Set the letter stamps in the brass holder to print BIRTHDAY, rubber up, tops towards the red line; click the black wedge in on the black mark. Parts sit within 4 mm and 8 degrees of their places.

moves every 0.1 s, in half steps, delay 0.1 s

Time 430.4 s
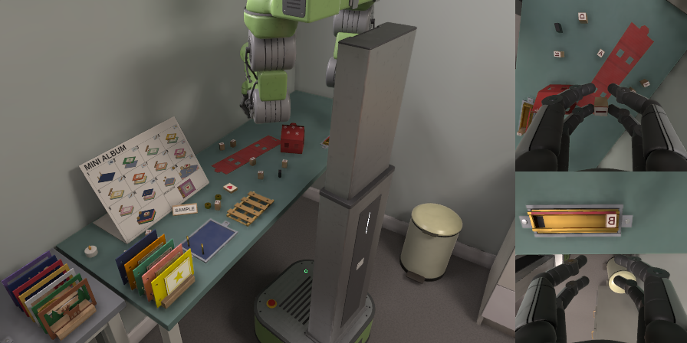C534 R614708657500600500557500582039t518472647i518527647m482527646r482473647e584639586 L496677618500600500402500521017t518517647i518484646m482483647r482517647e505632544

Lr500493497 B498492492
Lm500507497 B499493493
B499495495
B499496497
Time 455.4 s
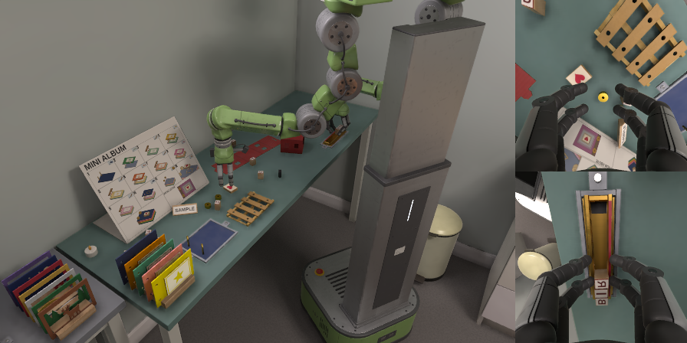C534 R593722660499600500418500558028t518478647i518522647m482519646r482482645e639643600 L468708544500600500509500400039t518528647i518472646m482472647r482527646e545650546

Rm500503500r500496501
Rm500503501
Rr500498501
Rm500502501r500499501
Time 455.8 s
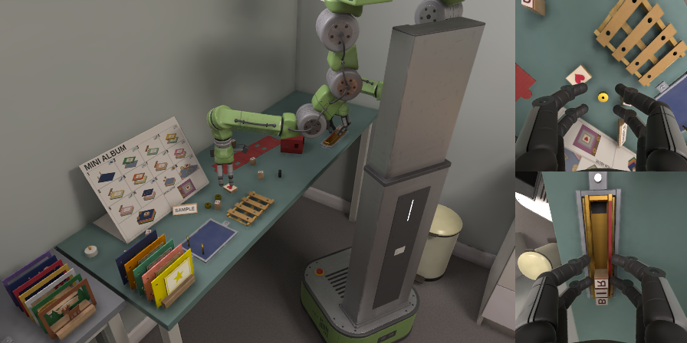C534 R593722660499600500418500558029t518478647i518523647m482523646r482477646e639643600 L468708544500600500509500400039t518528647i518472646m482472647r482527646e545650546

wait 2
R503492499t500495499i500505500m500504500r500496500 L503500517500502500500
R503484499m500505500r500495500 L503500539500506500500
R503474499m500504500r500496500 L504502573500514500500
R504462500500504500500 L507504602499524502500
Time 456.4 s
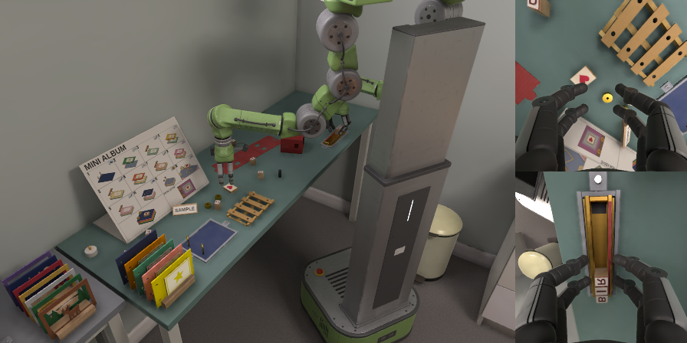C534 R593720660499600500418500558037t518473646i518527647m482526646r482474647e640642600 L468708550500600499505499400039t518528647i518472646m482472647r482527646e545650547

R521458508500518500500 L508506618499530502500
R543462517500534500500 L507506624500534500500
R562474524500554500500 L508504627500538500500
R569482528501570498500 L508504627499540502500
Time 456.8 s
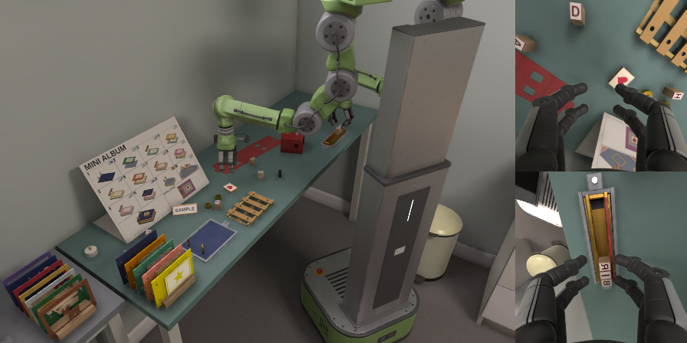C534 R599711662499600500430499572039t518473646i518528647m482527647r482473647e642640598 L469710576500600498482498402039t518528647i518472646m482472647r482527646e542650553

R571488529501578498500 L506504626499540502500
R572492527500578500500e513500502 L506506626500540500500e482492527
R572494527500576500500 L505506628500538500500e464482558
R569492528501570498500 L506506626500536500500
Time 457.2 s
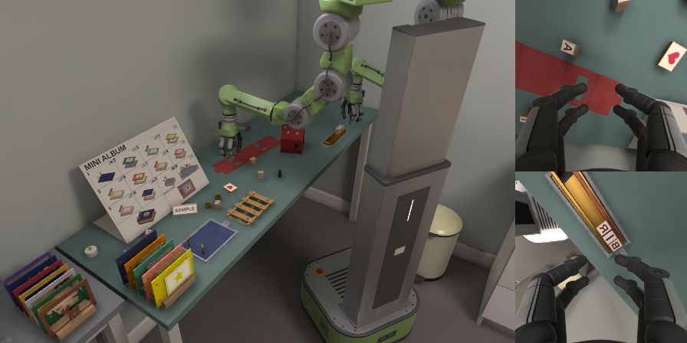C534 R614709668499600500480500598039t518473646i518528647m482527647r482473647e645639598 L470712603498600496454496411039t518528647i518472646m482472647r482527646e534648564

R562494524501556498500 L505502623501532503500
R551496519501538498500 L507504615501528503500
R535496511500520500500 L506502595502518501500
R520496505 L504500569502510501500
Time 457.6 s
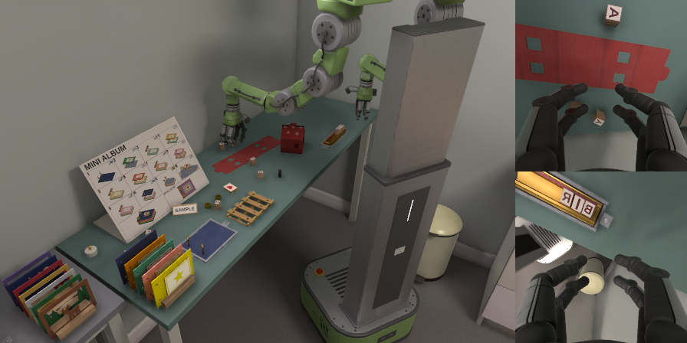C534 R626708674500600500517500598039t518473646i518528647m482527647r482473647e647638599 L471713629497600495436494423039t518528647i518472646m482472647r482527646e528641579

R508498502 L502500541
R503498499 L500498518
L502498505
hold
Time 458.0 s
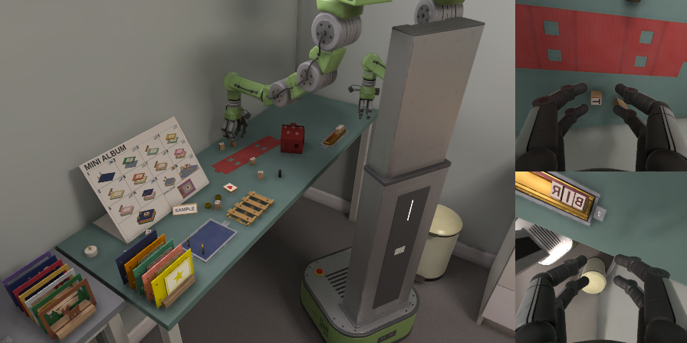C534 R627708674500600500518500598039t518473646i518528647m482527647r482473647e647638600 L472714637496600496434494425039t518528647i518472646m482472647r482527646e526639583

L501498498
hold
hold
hold
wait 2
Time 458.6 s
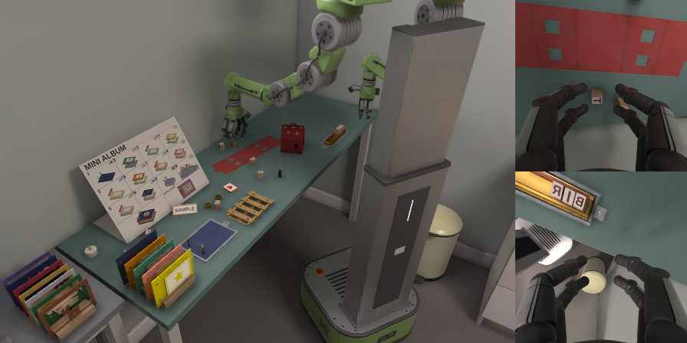C534 R627708674500600500518500598039t518473646i518528647m482527647r482473647e647638600 L472714637496600496434495425039t518528647i518472646m482472647r482527646e526639583

L500498496
hold
hold
hold
L501506503500502500500t500499500i500501500m500501500r500499500
